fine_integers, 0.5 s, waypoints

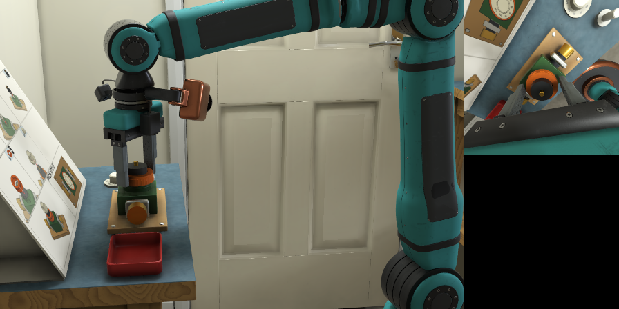R 601 257 954, 0 0 -100, -35 -94 0, 68. Camera 245 1360 1344, 16 -94 -30, -99 -16 0
60080,25690,95442,30907,-5521,45,6778

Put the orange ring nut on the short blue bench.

60040,25683,95481,22238,-22195,19,6778
